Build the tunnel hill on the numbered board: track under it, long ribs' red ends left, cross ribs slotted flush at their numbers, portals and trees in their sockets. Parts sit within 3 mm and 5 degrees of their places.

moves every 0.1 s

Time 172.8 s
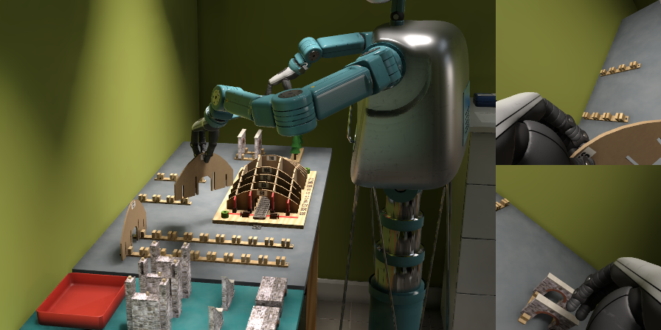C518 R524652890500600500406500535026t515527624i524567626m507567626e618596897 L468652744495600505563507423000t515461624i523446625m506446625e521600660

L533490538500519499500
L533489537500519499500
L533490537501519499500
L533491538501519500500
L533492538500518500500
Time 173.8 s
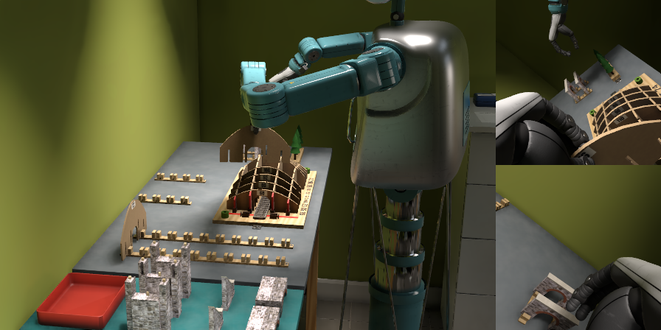C518 R524652890500600500406500535026t515527624i524567626m507567626e618596897 L504643784499600507499507400000t515461624i523446625m506446625e507602683

L529495533500516499500
L523496526500513500500
L514499517501508500500
L506502507
L501504501
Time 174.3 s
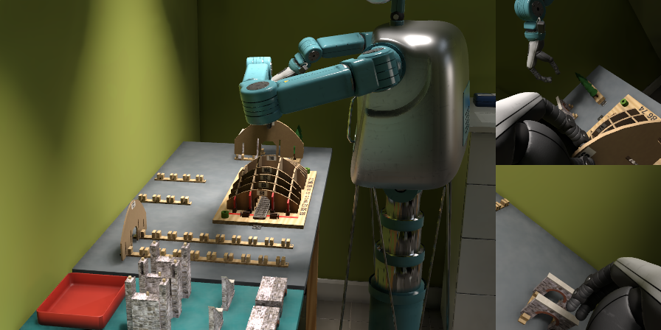C518 R524652890500600500406500535026t515527624i524567626m507567626e618596897 L512643794501600507483507402000t515461624i523446625m506446625e503603696

L500503500
L500502500500501500500
hold
L500500500500500500500
hold
Li499505498m500503499
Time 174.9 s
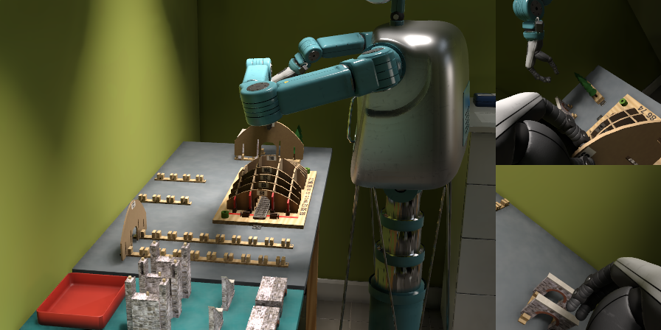C518 R524652890500600500406500535026t515527624i524567626m507567626e618596897 L512644794501600507482507402000t515461624i523446625m506446625e504604696

hold
L499503500500501499500
L498508500501501497500
L499513500
L500516500
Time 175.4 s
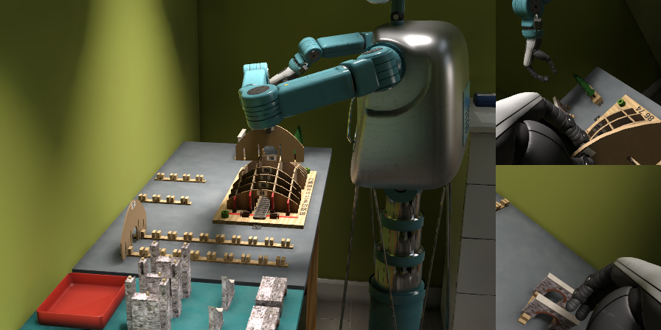C518 R524652890500600500406500535026t515527624i524567626m507567626e618596897 L512648794504600508482508402000t515461624i523447625m506446625e504606695

L500518500
L500520500
L500521500
L500521500e502506500
L500521500
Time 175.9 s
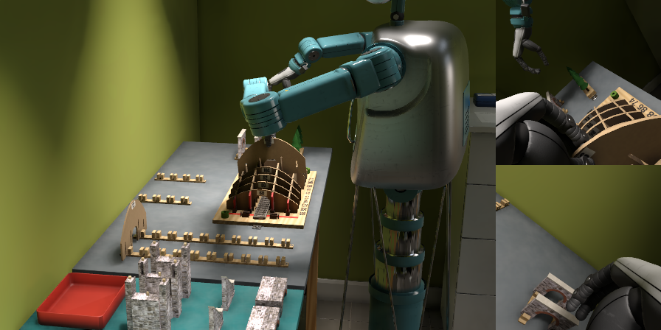C518 R524652890500600500406500535026t515527624i524567626m507567626e618596897 L512658794504600508482508402000t515461624i523447625m506446625e506610695

L500521500
L501521499
L500520499
L500514500
hold
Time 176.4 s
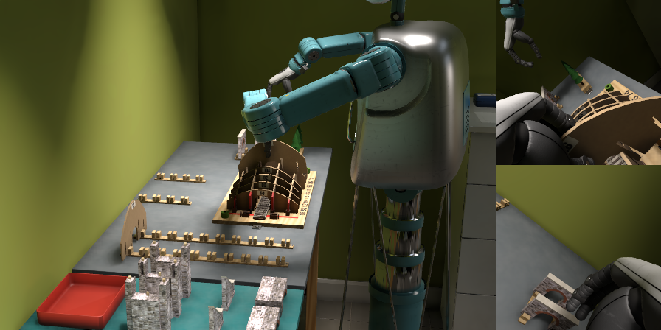C518 R524652890500600500406500535026t515527624i524567626m507567626e618596897 L512666794504600508482508402000t515461624i523446625m506446625e507614695

hold
hold
L500491499
L500481500
L500474500
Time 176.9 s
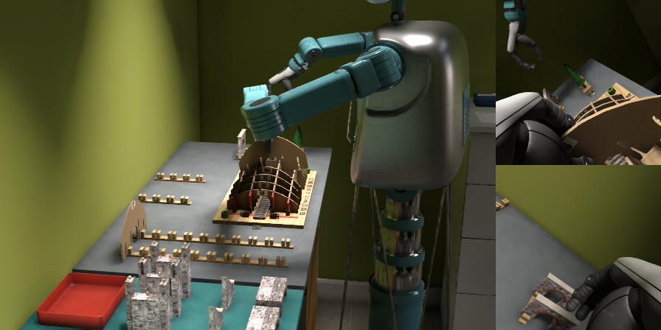C518 R524652890500600500406500535026t515527624i524567626m507567626e618596897 L512661794504600508482508402000t515461624i523446625m506446625e506613695

L500473500
L500474500
L500478500
L500487500
hold
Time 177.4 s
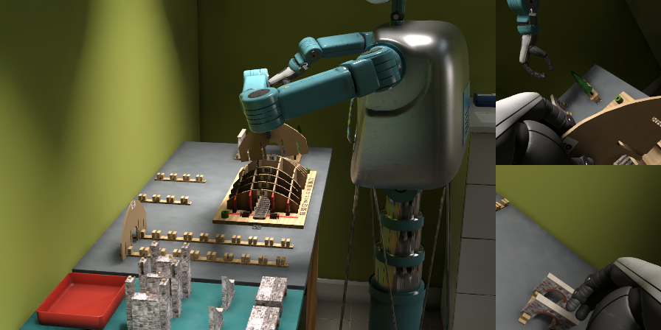C518 R524652890500600500406500535026t515527624i524567626m507567626e618596897 L512651794504600508482508402000t515461624i523446625m506446625e505608695

hold
hold
L500500500501500503500
L500499500501499507500
L500499499502498509500
L500499499503498509500
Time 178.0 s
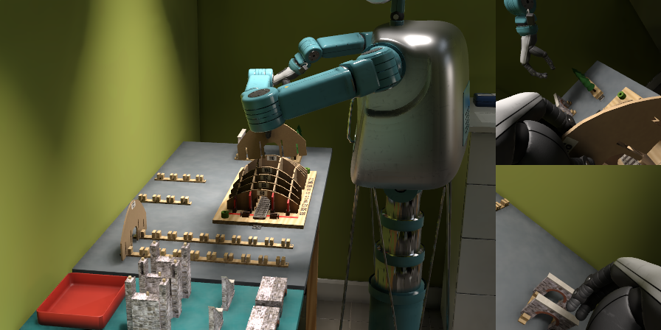C518 R524652890500600500406500535026t515527624i524567626m507567626e618596897 L512651794495599510482509402000t515461624i523446625m506446625e505608694

L500499499502499508500
L500499500502499507500
L500500500501499505500e500498499
hold
L500501500
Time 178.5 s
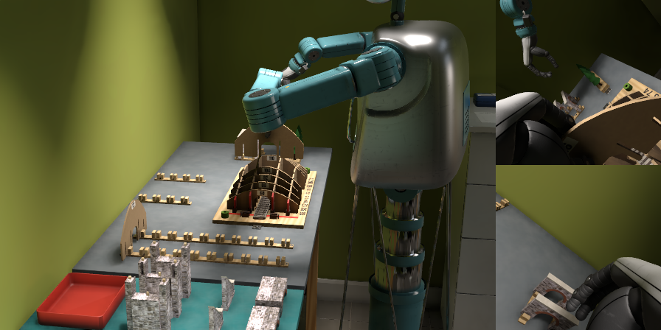C518 R524652890500600500406500535026t515527624i524567626m507567626e618596897 L511650793485598512483510402000t515461624i523446625m506446625e505607693

Lt500492498m500504498
hold
hold
L500506500
L500513500
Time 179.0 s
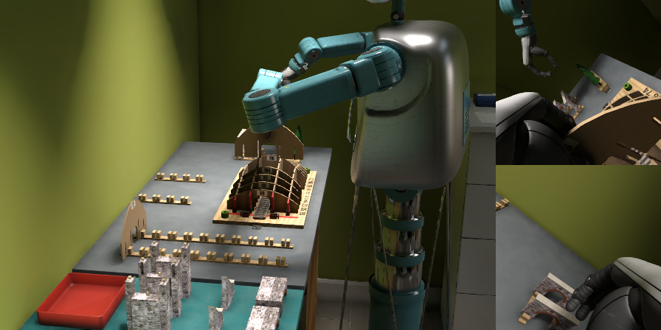C518 R524652890500600500406500535026t515527624i524567626m507567626e618596897 L511651793485598512483510402000t515461624i523446625m507446625e505608693

L500519500
L500522501
L500524500
L500523500
L500523500
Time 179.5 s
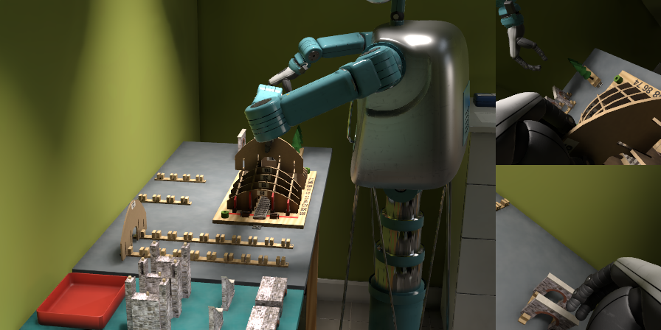C518 R524652890500600500406500535026t515527624i524567626m507567626e618596897 L511663794485598512483510402000t515461624i523446625m507446625e507614693

L500523500
L500522500
L500520500
L500512500
hold
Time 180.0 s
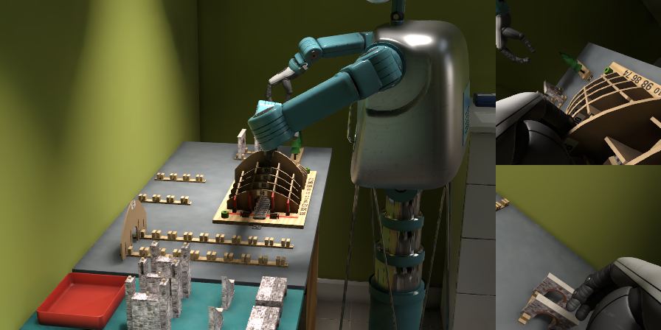C518 R524652890500600500406500535026t515527624i524567626m507567626e618596897 L511673794485598512483510402000t515461624i523446625m507446625e510619693

L500500500
hold
hold
L500505500
L500510500
L500512500
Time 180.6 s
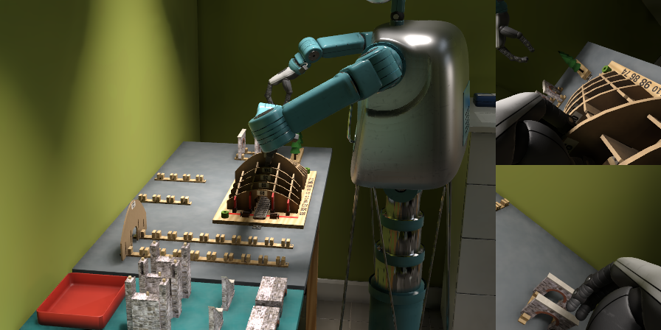C518 R524652890500600500406500535026t515527624i524567626m507567626e618596897 L511675794485598512483510402000t515461624i523446625m507446625e510620693

L500511500t501494498i499503499
L500507500t500498499i500501499m500501499
Lt500501500i500499500m500499500
Lt500501500i500499500m500498500
Lt500502500i500498500m500498500
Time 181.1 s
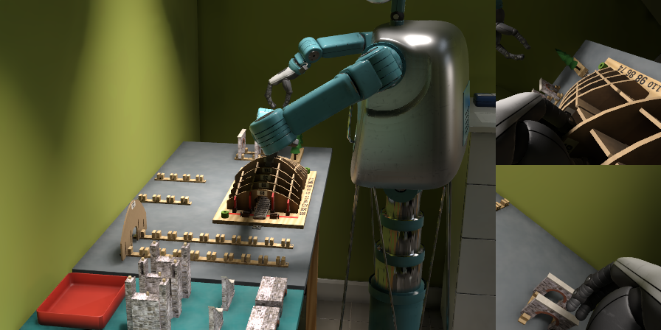C518 R524652890500600500406500535026t515527624i524567626m507567626e618596897 L511678794485598512483510402003t515462624i524445625m507445625e511621694

Lt500502500i500498500m500498500
Lt500502500i500498500m500498500
hold
hold
hold
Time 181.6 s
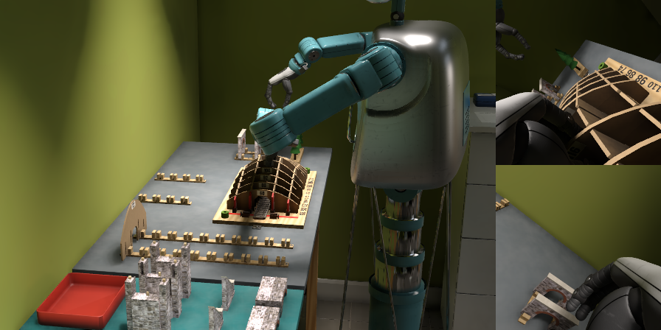C518 R524652890500600500406500535026t515527624i524567626m507567626e618596897 L511678794485598512483510402006t514464624i524443625m507442625e511621694

L500492500t500503500i500499500m500499500
L500483500
L500478500t500502500i500498500m500498500
L500477500e494486498
L500478500t501500500
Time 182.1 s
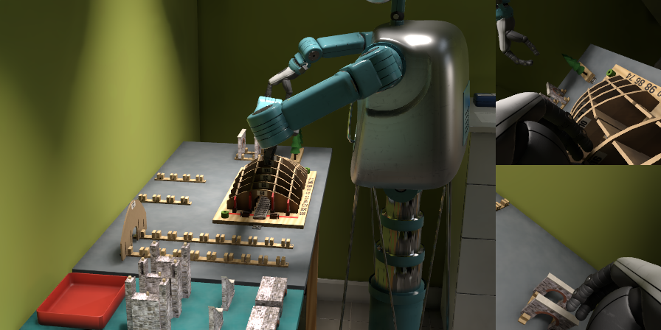C518 R524652890500600500406500535026t515527624i524567626m507567626e618596897 L511669794485598512483510402011t514466624i524441625m507440625e509617693

L500481500
L500488500
hold
hold
hold
L500491500
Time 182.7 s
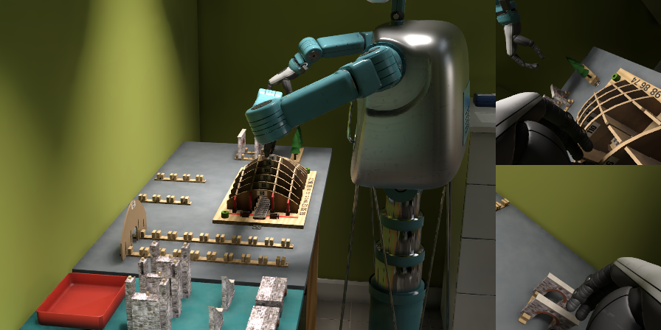C518 R524652890500600500406500535026t515527624i524567626m507567626e618596897 L511665794485598512483510402011t515466624i524441625m507440625e508614693

L498482498500499499500t500502500i500497500m500498500
L488480488501494499500
L476485477501488499500
L468494468501484498500
L464501464501483498500
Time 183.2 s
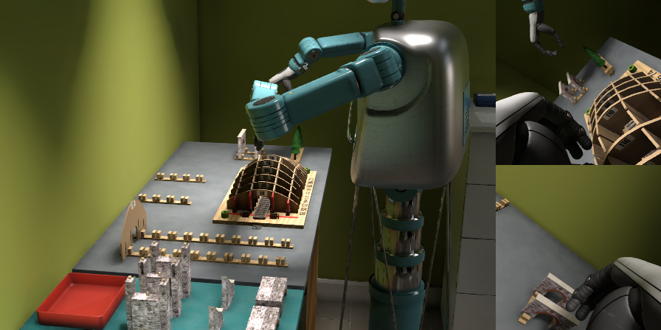C518 R524652890500600500406500535026t515527624i524567626m507567626e618596897 L502657785485598511498511401015t515468624i524438625m507438625e509610684

L462504463501482498500
L462504464501481498500
L463504463501481498500
L463504463501482498500e511492478
L463504463501482498500e509492483
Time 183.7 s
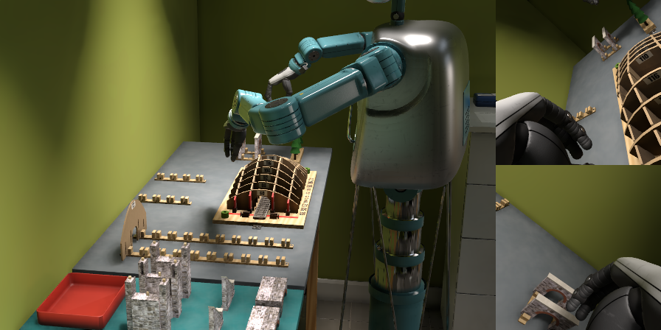C518 R524652890500600500406500535026t515527624i524567626m507567626e618596897 L482659766486599508532513406015t515468624i524438625m507438625e515607670

L462504464501482498500e509494485
L463505464500481498500e508496488
L463504464500481498500
L463504463501482499500
L462504463501482499500
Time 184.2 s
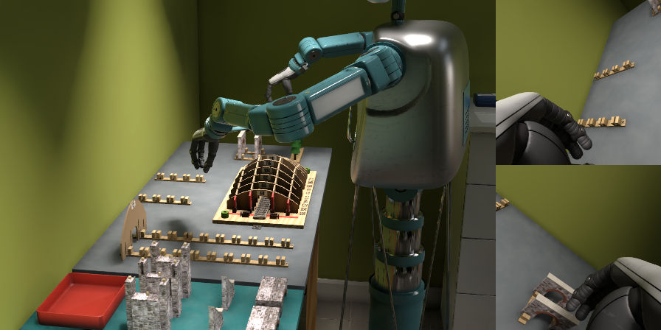C518 R524652890500600500406500535026t515527624i524567626m507567626e618596897 L462662746488599505562512422015t515468624i524438625m507438625e519605663

L462504463501481498500
L463504464501481498500
L463504464500482498500
L463504463500482499500
L462504463501481499500
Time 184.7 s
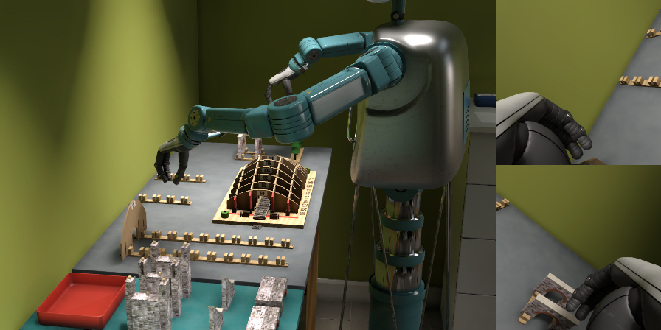C518 R524652890500600500406500535026t515527624i524567626m507567626e618596897 L442664727490599503585510448015t515468624i524438625m507438625e519605664

L462504463501481499500
L463504464500482498500e489499513
L464503466500483498500
L470502472500485499500
L479502479500489500500
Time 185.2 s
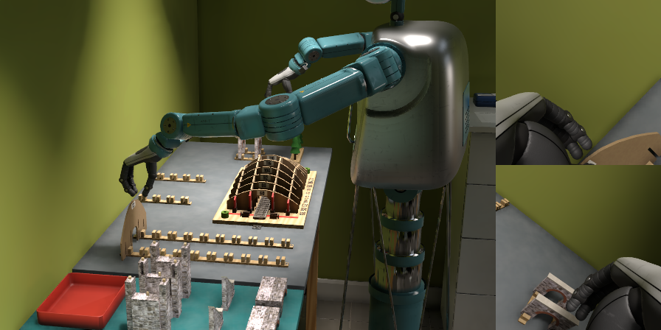C518 R524652890500600500406500535026t515527624i524567626m507567626e618596897 L423666709493600502597507478015t515468624i524438625m507438625e514606671

L488501489500494500500
L496500496
hold
hold
hold
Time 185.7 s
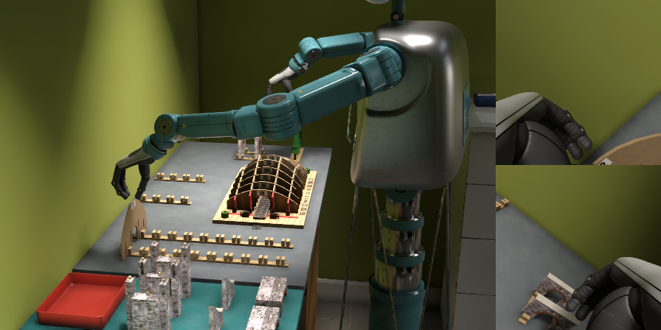C518 R524652890500600500406500535026t515527624i524567626m507567626e618596897 L420666706493600502598507483015t515468624i524438625m507438625e513606673

L500508501
L500516501
L499518501
L499515500t500498500i500502500m500503500
L500510500t500496500i500504500m500505500
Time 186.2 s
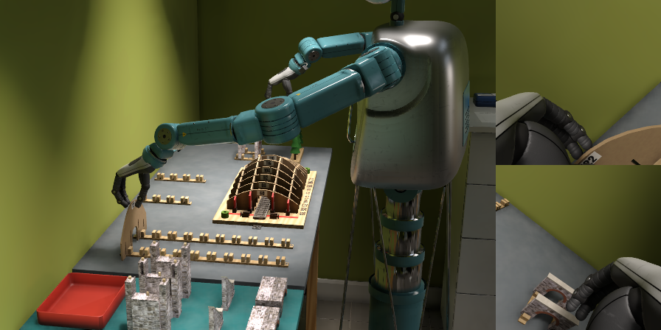C518 R524652890500600500406500535026t515527624i524567626m507567626e618596897 L420673706493600502598507483015t515468624i524438625m507438625e513609675

L501505500
Lt500496500i500504500m500505500
Lt500497500i500504500m500505500
Lt500497500i500504500m500505500
Lt500497500i500505500m500505500
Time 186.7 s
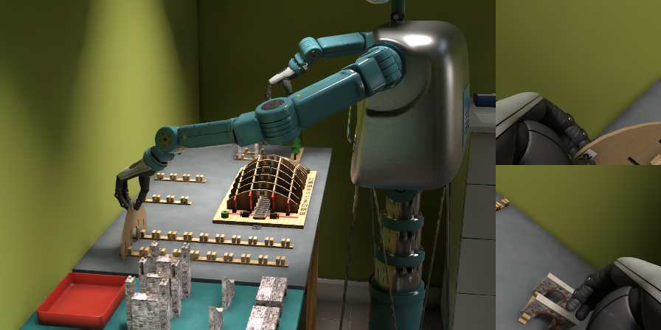C518 R524652890500600500406500535026t515527624i524567626m507567626e618596897 L420674706493600502598507483003t515463624i524444625m507446626e513610675

Lt500501500i500505500m500501500
L499497500t500499500i500501500m499502499
L500492500t500495498i500500499m499503498
L500485500t501489497i499501499m499505498
L500479500t501488496i499503498m500505497
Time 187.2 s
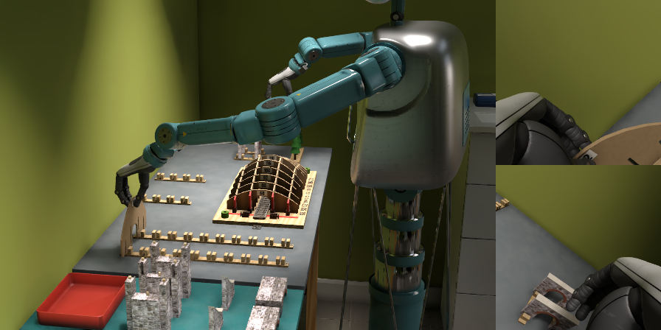C518 R524652890500600500406500535026t515527624i524567626m507567626e618596897 L420670706493600502598507483001t515463624i524446625m506447626e513609674

L506476507500504500500t501490497
L518475519500509500500i499505498m500506497
L529477530500514500500
L535483536500517500500m499505498e510490483
L538488539500519500500e508493487
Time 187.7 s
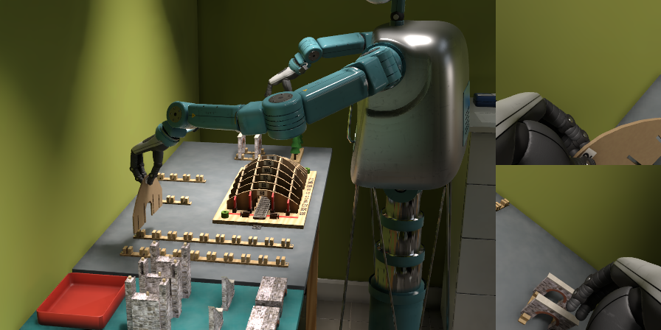C518 R524652890500600500406500535026t515527624i524567626m507567626e618596897 L431659717493600502593508465000t515462624i524446625m507448625e516604666

L539489541500519499500e506494491
L539489541500519499500
L538489541501519499500
L538489540501519499500
L539489540500519499500
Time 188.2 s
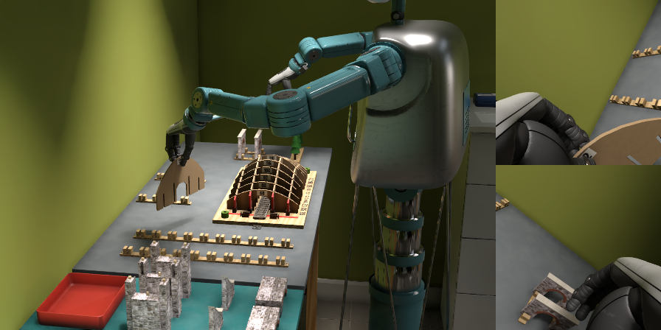C518 R524652890500600500406500535026t515527624i524567626m507567626e618596897 L451653738494600505576508435000t515462624i524446625m506448625e518602664

L539488541500519500500
L538488541500519500500
L538489541500519499500e491498511
L538489540501519499500e489498514
L538489540501519499500e488500518
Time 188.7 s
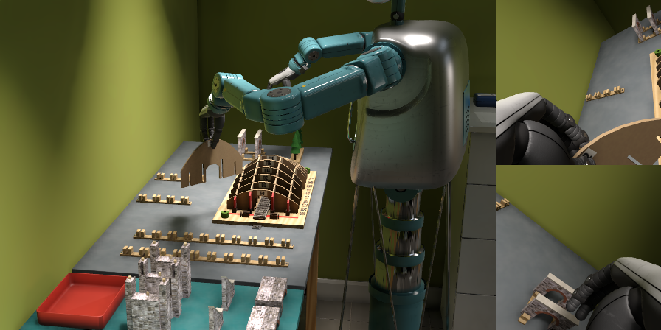C518 R524652890500600500406500535026t515527624i524567626m507567626e618596897 L472646759496600506549508413000t515462624i524446625m506448625e514601669

L538489540500519499500e487501521
L538488541500518500500
L538490540500518500500
L538491540500519500500
L539492540500519499500
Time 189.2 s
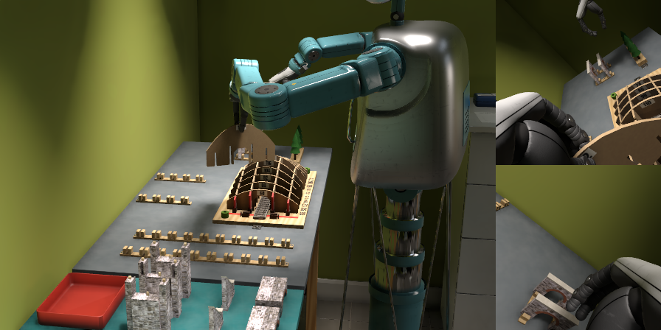C518 R524652890500600500406500535026t515527624i524567626m507567626e618596897 L493641781498600507517507402000t515462624i524446625m506448625e507602683

L539494541500519499500
L538497541501519500500
L534499536501517500500e492500537
L527499528500513500500
L517499518500508500500t499491497i499504499
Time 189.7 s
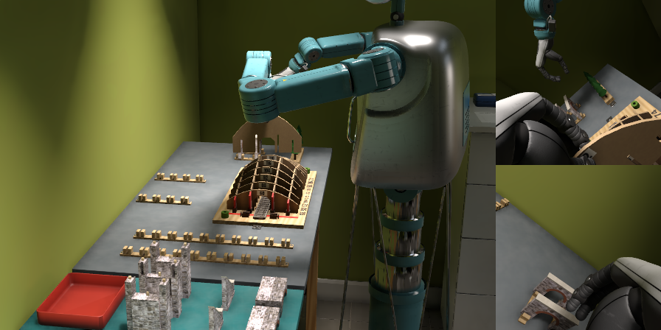C518 R524652890500600500406500535026t515527624i524567626m507567626e618596897 L512639800501600507486507401000t515462624i524446625m506448625e502603702

L508502508
L502504502501501500500
L500504500
hold
hold
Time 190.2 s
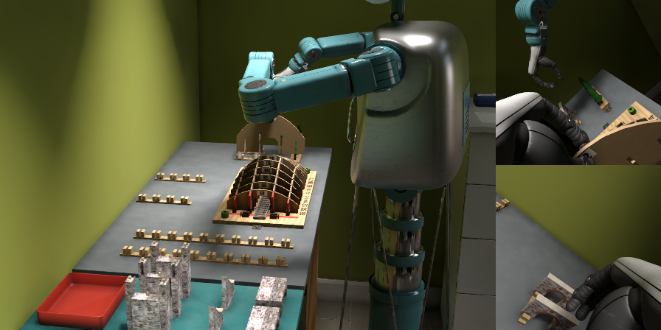C518 R524652890500600500406500535026t515527624i524567626m507567626e618596897 L514641802501600508482508402000t515462624i523446625m506448625e502604704

hold
L499503499500504499500
L498507499501506498500
L498512500501505498500
L500516500
